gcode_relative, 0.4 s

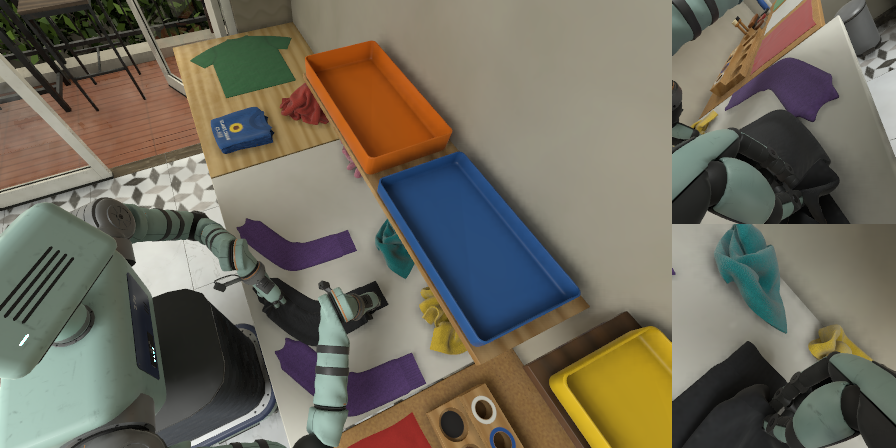R 584 -89 817, -1 0 -100, 100 -1 -1, 0, tips 15 36 103, 19 49 105, 4 46 105. L 355 30 817, 0 0 -100, -55 83 1, 0, tips 14 -36 102, 19 -48 105, 3 -46 104. Base. Camera 403 -276 1696, 21 46 -86, 91 -40 1

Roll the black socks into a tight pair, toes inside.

T1 G91 G1 X10.9 Y20.3 Z-15.2 A0.0 B0.0 C0.0 S0.2
T2 G91 G1 X10.6 Y20.7 Z-15.0
